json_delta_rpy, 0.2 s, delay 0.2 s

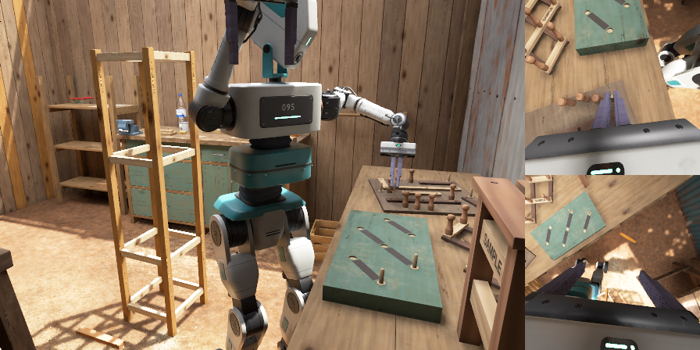R 405 -242 544, 0 0 -100, 0 -100 0, 128. L 217 454 96, 32 -38 -87, -76 -64 0, 8. Base. Camera 1126 -659 515, -83 48 -27, 50 87 -1

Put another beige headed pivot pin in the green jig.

{"left": {"position": {"x": 42.3, "y": -33.5, "z": 9.1}, "rotation": {"roll": -0.3, "pitch": 0.2, "yaw": 0.9}, "grip": 0.00}}
